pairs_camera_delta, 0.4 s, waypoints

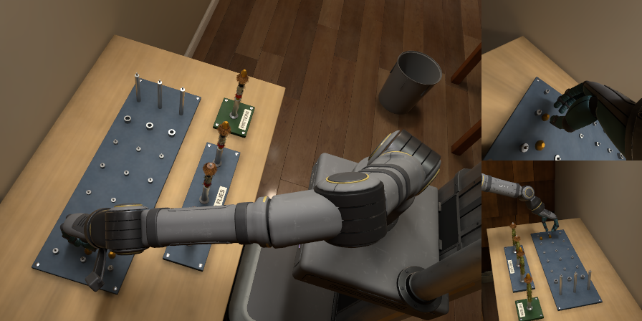R -288 154 750, -16 52 84, -86 -49 15, 13, tips 12 27 104, 20 53 105, 5 52 105. Base. Camera 802, 16 -52 -84

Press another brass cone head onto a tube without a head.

position x=-5 y=+15 z=+25 grip=+1 thumb thumb_x=+0 thumb_y=+0 thumb_z=+0 index index_x=+0 index_y=+0 index_z=+0 middle middle_x=+0 middle_y=+0 middle_z=+0 | base forward=+0 left=+0 turn_left=+0.0
